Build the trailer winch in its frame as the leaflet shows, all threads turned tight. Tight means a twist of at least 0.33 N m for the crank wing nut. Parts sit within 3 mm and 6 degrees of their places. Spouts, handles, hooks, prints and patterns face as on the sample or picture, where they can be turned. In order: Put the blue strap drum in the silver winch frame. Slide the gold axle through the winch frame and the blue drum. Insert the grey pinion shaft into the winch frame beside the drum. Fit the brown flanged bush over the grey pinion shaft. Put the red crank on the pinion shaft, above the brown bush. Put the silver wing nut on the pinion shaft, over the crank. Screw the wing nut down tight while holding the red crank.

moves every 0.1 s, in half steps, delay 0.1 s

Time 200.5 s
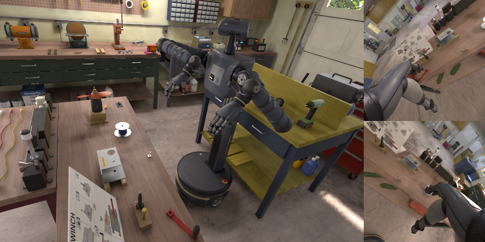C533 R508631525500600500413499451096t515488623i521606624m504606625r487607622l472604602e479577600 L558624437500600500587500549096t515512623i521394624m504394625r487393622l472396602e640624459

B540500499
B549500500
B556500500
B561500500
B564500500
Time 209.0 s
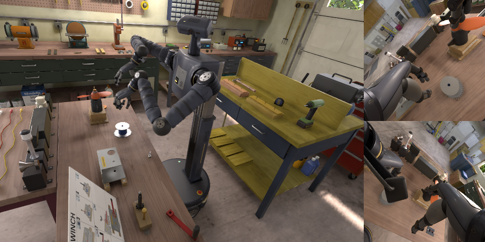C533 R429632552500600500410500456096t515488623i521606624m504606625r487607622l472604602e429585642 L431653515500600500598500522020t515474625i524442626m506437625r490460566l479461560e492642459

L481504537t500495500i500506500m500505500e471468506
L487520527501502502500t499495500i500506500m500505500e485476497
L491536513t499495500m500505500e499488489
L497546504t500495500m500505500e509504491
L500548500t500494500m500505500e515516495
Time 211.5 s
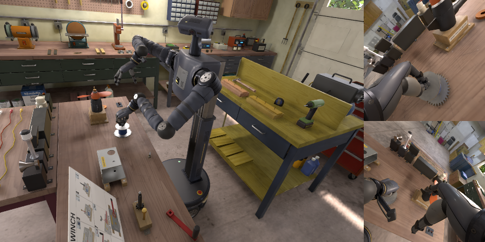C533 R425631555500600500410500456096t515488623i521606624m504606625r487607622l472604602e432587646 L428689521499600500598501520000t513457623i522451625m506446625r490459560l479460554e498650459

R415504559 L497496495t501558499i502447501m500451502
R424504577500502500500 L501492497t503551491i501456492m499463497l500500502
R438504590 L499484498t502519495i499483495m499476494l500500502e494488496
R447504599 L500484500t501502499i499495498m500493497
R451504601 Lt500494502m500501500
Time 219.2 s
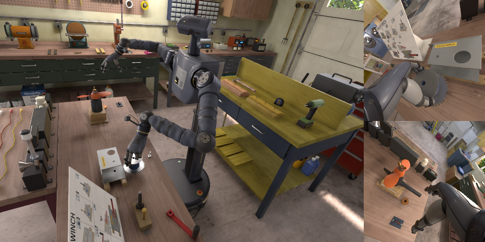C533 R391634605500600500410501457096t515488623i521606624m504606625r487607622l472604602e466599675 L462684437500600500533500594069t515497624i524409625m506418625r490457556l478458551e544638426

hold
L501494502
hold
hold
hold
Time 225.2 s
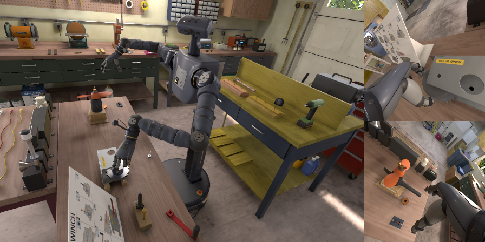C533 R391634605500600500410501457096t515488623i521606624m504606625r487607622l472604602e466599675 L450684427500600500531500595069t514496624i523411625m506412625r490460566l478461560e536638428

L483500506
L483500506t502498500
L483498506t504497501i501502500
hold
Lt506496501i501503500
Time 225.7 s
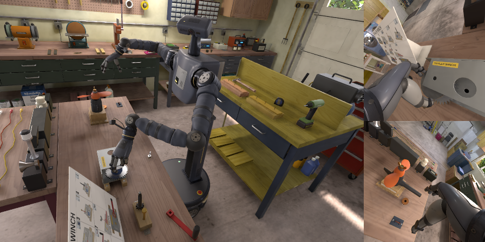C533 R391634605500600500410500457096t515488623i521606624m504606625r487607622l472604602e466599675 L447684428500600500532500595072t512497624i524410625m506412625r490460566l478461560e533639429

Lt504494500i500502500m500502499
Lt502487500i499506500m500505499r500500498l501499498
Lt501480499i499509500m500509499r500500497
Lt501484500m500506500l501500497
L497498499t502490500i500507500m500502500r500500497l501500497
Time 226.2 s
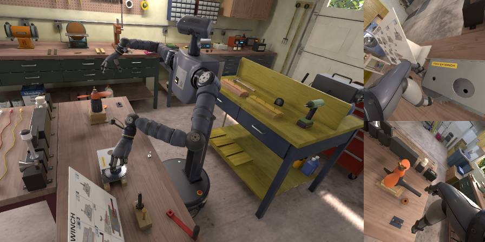C533 R391634606500600500410501457096t515488623i521606624m504606625r487607622l472604602e466599675 L447684428500600500532500595062t511491624i524410625m506419624r490460564l479460557e532639429

L491498500t504496500i500506500m500498500r500500497
L489498501t504498500i500505500r500500497l500500498
L490500503t504498500i500504500m500497500r500499497l500499498
Lt504498501m500498501r500499499l500499499
L496498502m500498501l500500501
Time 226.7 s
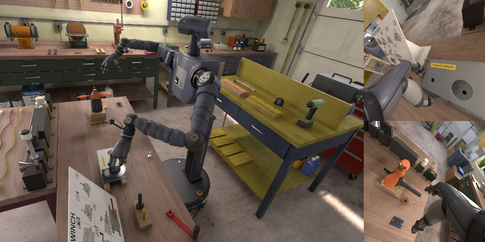C533 R391634605500600500410501457096t515488623i521606624m504606625r487607622l472604602e466599675 L445684428500600500532500595066t512495624i524411625m506416625r490459560l479460554e531640430

Lt503498500i500503500r500500502
Lm500499500r500500502l500501502
Lt502498500r500500502l500500502
L502496499t502499500i500502500
L513484495t501499500i500501500r500500499l500500499
L527468491t500501500i500499500e524478481
L542452485t499503500i500496500m500496500r500500499l500500499
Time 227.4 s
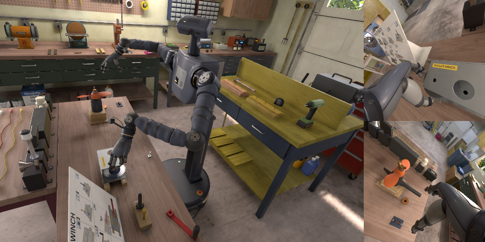C533 R391634606501600500410501457096t515488623i521606624m504606625r487607622l472604602e466599675 L448681427500600500532500595067t513494624i524411625m506415625r490459561l478460555e534637428

L554442479t501502500i500498500m500495500r500500502l500500502
L571440468l501501502
L585446455l501501503
L582456436t501500500r500500502l500500502
L570468417502502499500l500500502
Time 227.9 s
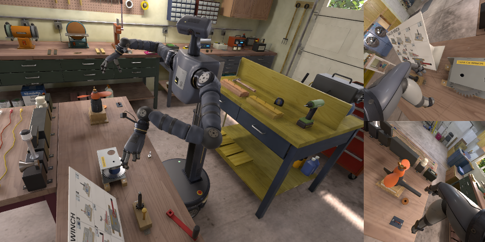C533 R391634605501600500410501457096t515488623i521606624m504606625r487607622l472604602e466599675 L467666417500600500532500595072t514496624i524409625m506410625r490459564l479461558e553625421

L558480403r500500502
L548488395
L541494392
L536500390
L535514392e521476501
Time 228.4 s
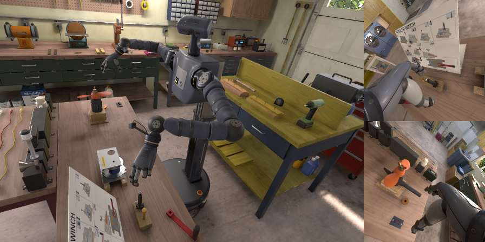C533 R391634605500600500410501457096t515488623i521606624m504606625r487607622l472604602e466599675 L480663388500600501532499595072t514496624i524409625m506410625r490459566l479461559e569613420

L532528399e512486501
L524548423
L516566452
L507560478
L502542495
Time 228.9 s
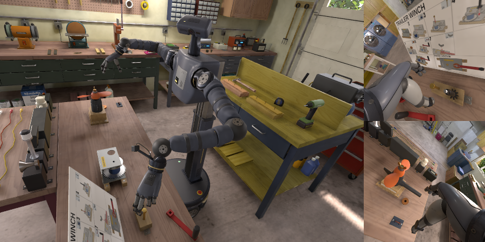C533 R391634605500600500410501457096t515488623i521606624m504606625r487607622l472604602e466599675 L486676370500600501532499595072t514496624i524409625m506410625r490459566l479461559e570614420

L500520500
hold
hold
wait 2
L498500501
hold
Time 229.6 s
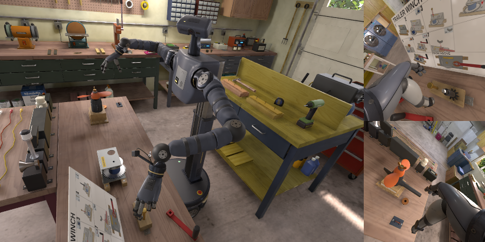C533 R391634605500600500410501457096t515488623i521606624m504606625r487607622l472604602e466599675 L486678370500600501532499595072t514496624i524409625m506410625r490459566l479461559e569615420

hold
L499500498
hold
L500500500
L501508502t501493500i500507500m500505500
L503520501498502501500
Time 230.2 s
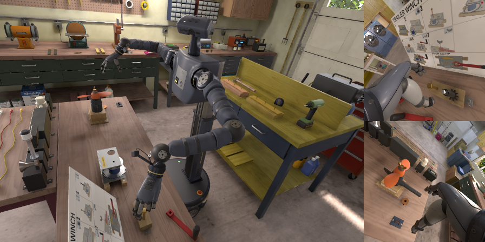C533 R391634605500600500410501457096t515488623i521606624m504606625r487607622l472604602e466599675 L485679370500600500532500595072t514496624i524409625m506410625r490459566l479461559e569615420

L502526499i500506500m500505500
L500524500t500495500i500506500m500505500
L500518500t500495500i500506500m500505500
Li500506500m500505500
Lt500496500i500505500m500505500
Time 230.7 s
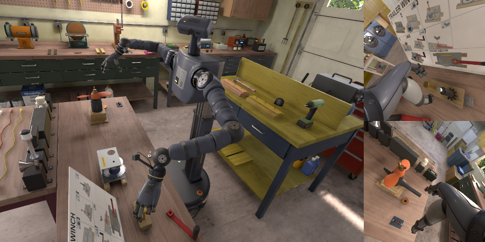C533 R391634605500600500410501457096t515488623i521606624m504606625r487607622l472604602e466599675 L486684370500600500533500594052t515487624i524421625m506418625r490459566l479461559e569617420

Lt500496500i500505500m500505500
Li500504500m500505500
L500500500t500496500i500504500m500505500
Li500504500m500505500
Lt500496500i500504500m500505500
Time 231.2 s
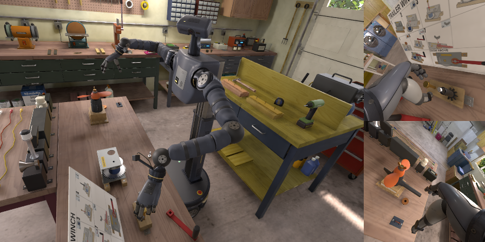C533 R391634605500600500410501457096t515488623i521606624m504606625r487607622l472604602e466599675 L486684370500600500533500594040t515482624i524427625m506426625r490459566l479461559e569617420

Lt500497500i500504500m500505500
Lt500496500i500504500m500505500
Li500504500m500505500
Lt500496500i500504500m500505500
Lt500496500i500504500m500505500
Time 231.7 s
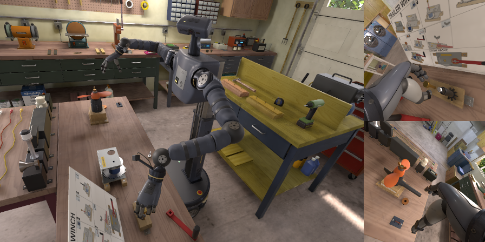C533 R391634605500600500410501457096t515488623i521606624m504606625r487607622l472604602e466599675 L486684370500600500533500594028t515477624i524434625m506434625r490459566l479461559e569617420

Lt500496500i500504500m500505500
Lt500496500i500504500m500505500
Lt500496500i500504500m500505500
Lt500496500i500504500m500505500
Lt500496500i500504500m500505500
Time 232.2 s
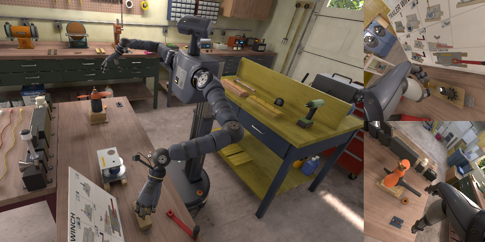C533 R391634605500600500410501457096t515488623i521606624m504606625r487607622l472604602e466599675 L486684370500600500533500594016t516471624i524440625m506441626r490459566l479461559e569617420

Lt499501500i500504500m500500499
hold
Lt500492498i499502499m500504498
Lt501484496i499503498m500508498r500500497l501500498
Lt501488497i499502499m500506499
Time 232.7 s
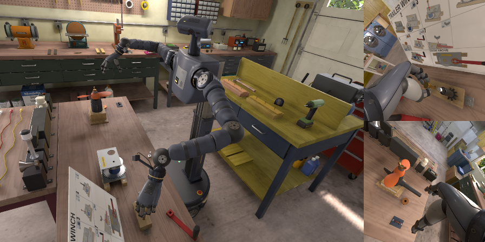C533 R391634605500600500410501457096t515488623i521606624m504606625r487607622l472604602e466599675 L486684370500600500533500594013t515471624i524443625m506443625r490459565l479461559e569617420

L500486500t501487496i499505498m499507497l501499497
L500462500t501488497r500500497l501500497
L492438502
L479426508500502500500r500500497l500500498
L456424515500506500500t501486496i499506498m500508497r499500497l500500498
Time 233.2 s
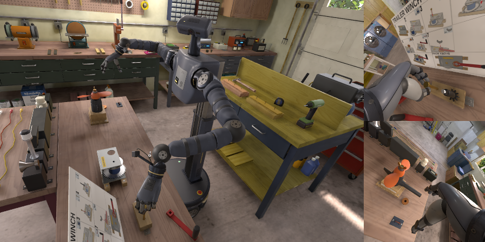C533 R391634605500600500410501457096t515488623i521606624m504606625r487607622l472604602e466599675 L484675370500600500533500594012t515469624i524442625m506443625r491459561l480461555e569614420

L425426525502510499500t501484495i499507498m500509496l500500498
L406432536502512499500t501483495r500499497l500499498
L406442554500512500500r500499498e426518495
L416454574498512501500l500499499e434512498
L428466593498512501500r500499499l500499499e445512501
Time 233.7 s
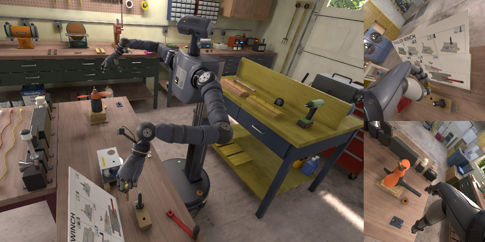C533 R391634605501600500410501457096t515488623i521606624m504606625r487607622l472604602e466599675 L463657381500600500542500591011t515469624i524442625m506444626r490459557l479460552e552619419

L438480608500512500500
L448492614500512500500
L452498614500510500500m499510495r499499499l500499499
L456500612502510499500
L460500603502510499500
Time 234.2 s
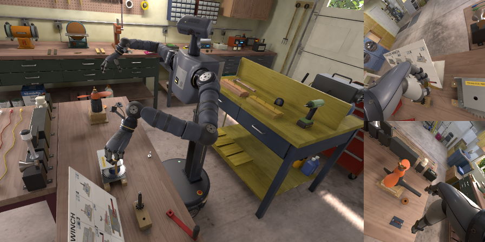C533 R391634605500600500410501457096t515488623i521606624m504606625r487607622l472604602e466599675 L448653411500600499552501586011t515469624i524442625m506444625r490458556l478459551e537625421

L465502590500508500500e451512514
L471504571
L478504549500504500500
L485504528
Lt501489497i499505498m500507496r500499500
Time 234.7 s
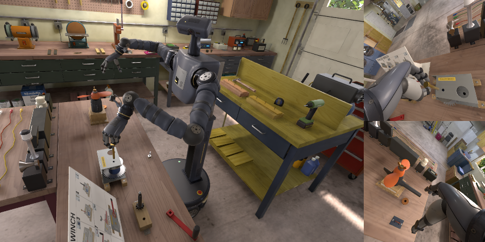C533 R391634606500600500410501457096t515488623i521606624m504606625r487607622l472604602e466599675 L439654430500600499556501583011t515469624i524442625m505444625r490457556l478458551e527628425

L500500500503500501500
hold
Lm500507497
hold
L500502500
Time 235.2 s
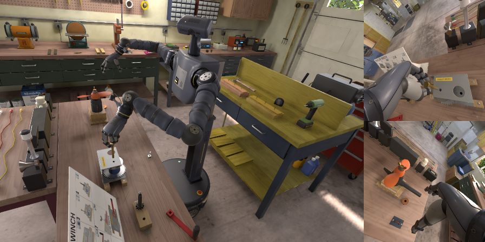C533 R391634605500600500410501457096t515488623i521606624m504606625r487607622l472604602e466599675 L439654431499600500557500582011t516469624i524442625m506444625r490457556l478458551e527628425

L503512501
L503524501
L503526501
L503522501
L500516500
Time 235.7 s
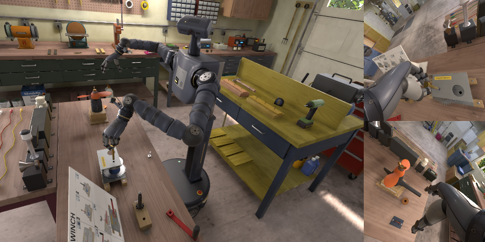C533 R391634605500600500410501457096t515488623i521606624m504606625r487607622l472604602e466599675 L440659431499600500557500582012t516469624i524442625m506444625r490457556l478458551e529630425

L500514500
L500516500
L502514499
L500508500
Lt499489497
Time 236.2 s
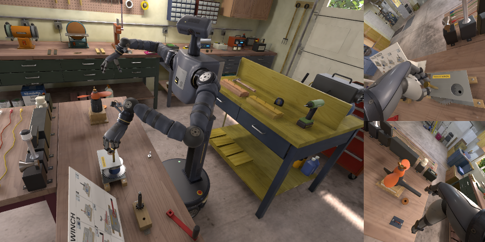C533 R391634605500600500410501457096t515488623i521606624m504606625r487607622l472604602e466599675 L440663431499600500557500582012t516469624i524442625m506444625r490457556l478458551e529631425

hold
hold
L500516500499500498500
L500534500
L500546500
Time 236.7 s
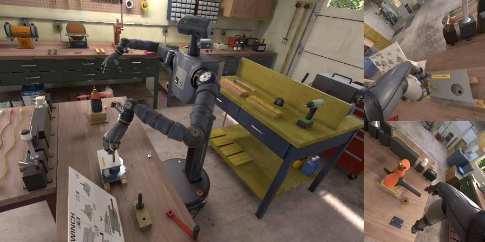C533 R391634606500600500410501457096t515488623i521606624m504606625r487607622l472604602e466599675 L439665431500600500557500582012t515470624i524442625m506444625r490457556l478458551e529633426

L500548500
L500542500
L500534500
L500526500
L501520502e502500499
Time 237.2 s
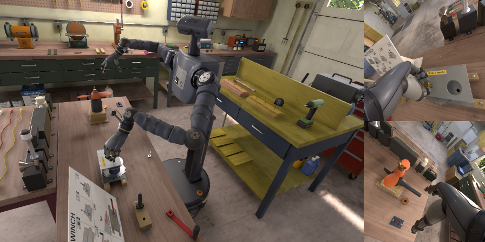C533 R391634605500600500410501457096t515488623i521606624m504606625r487607622l472604602e466599675 L439676431500600500557500582012t515469624i524442625m506444625r490457556l478458551e531636428

L503516501
L503514501t500488497m500508496
L503510501t500486496m500509495
Lt501485495i498507498m500510495
Lt501484495
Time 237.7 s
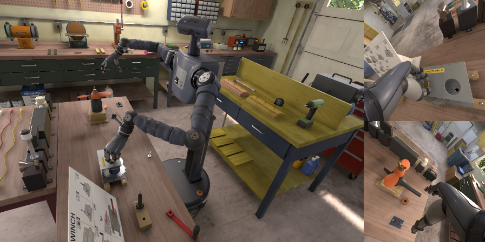C533 R391634605501600500410501457096t515488623i521606624m504606625r487607622l472604602e466599675 L439680431500600500557500582011t515469624i524442625m507443625r490457556l478458551e531636428

hold
Lt500488497i499506498m499508497
Lt500496499i500502499m499503499
L500494500500498500500t500501500i500499500m500499500
L503476496500500500500t500502500i500498500m500498500
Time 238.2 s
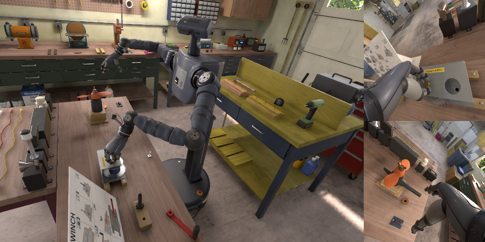C533 R391634605500600500410501457096t515488623i521606624m504606625r487607622l472604602e466599675 L439680431500600500556500583013t516469624i524441625m507443626r490457556l478458551e531637428

L510454488500504500500t500503500i500497500m500497500
L533444463500512500500t500504500i500496500m500496500
L555446436500520500500t499511500i500487500m500486500r500502503l501502504
L567452421500524500500t499510500i500486500m500485500r500501503l500501503
L570460417500526500500r500502506l501502506
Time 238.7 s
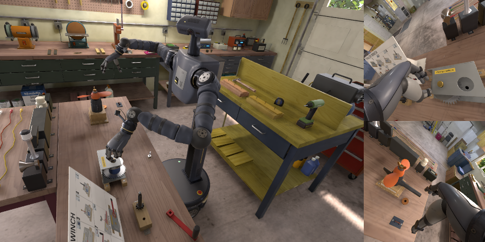C533 R391634606501600500410501457096t515488623i521606624m504606625r487607622l472604602e466599675 L448668421500600500565500576031t516478625i524432626m507433626r490458558l478459553e545627421

L571474415500528500500r500501503l500501503
L571488415500528500500r500500502l500500503
L573504414500528500500r500500502l500500502
L571516415500526500500
L566522422500524500500r500500502l501500502
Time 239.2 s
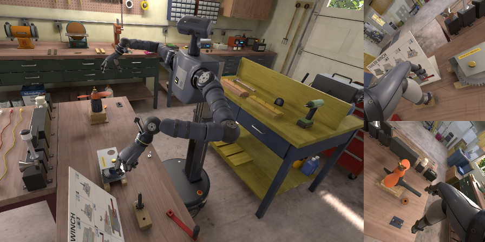C533 R391634606501600500410501457096t515488623i521606624m504606625r487607622l472604602e466599675 L467664398501600499582500557043t515483624i524424625m507425626r490459563l478460558e569612419

L556522433500522500500r500500502
L541516452500516500500r500500502l501500501
L527510469500510500500
L514506484r500501501
Lr500501501
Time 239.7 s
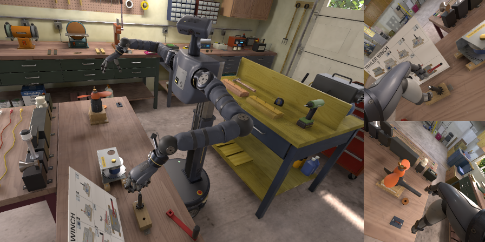C533 R391634605500600500410501457096t515488623i521606624m504606625r487607622l472604602e466599675 L479668384500600500590500544043t515483624i524424625m507425626r490459565l479461559e575607420

hold
hold
hold
L498516501t500495500i500505500m500505500
L500532500m500506500
L500540500t500495500i500505500m500506500
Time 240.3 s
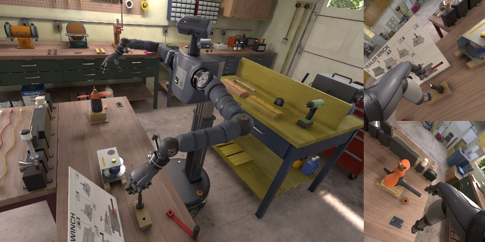C533 R391634606500600500410501457096t515488623i521606624m504606625r487607622l472604602e466599675 L479671384500600500590500544039t515480625i524427626m507427626r490460566l479461559e575608420

L500540500t500495500i500506500m500506500
L500536500t500496500i500505500m500506500
L500528500t500496500i500506500m500506500
L500516500t500495500i500506500m500506500
Lt500495500i500506500m500506500
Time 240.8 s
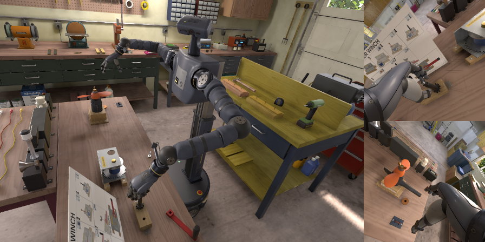C533 R391634605500600500410501457096t515488623i521606624m504606625r487607622l472604602e466599675 L479680384500600500590500544023t515474625i524435626m507437626r490460566l479461559e573611420

Lt500495500i500506500m500506500
Lt500495500i500506500m500506500
Lt499495500i500506500m500506500
Lt499499500i500506500m500501500
Lt500498500i499504500m499503499
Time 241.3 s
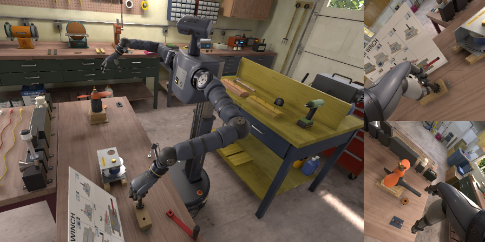C533 R391634605500600500410501457096t515488623i521606624m504606625r487607622l472604602e466599675 L479680383500600499590500544010t515469625i524443626m507444627r490460566l479461559e573611420

Lt501490497i499504498m499506497r500500499
Lt502483495i498506497m499509496r500500497l500500497
hold
Lt501484495i498507497r500500497l501500497
Lr500500497l501499498
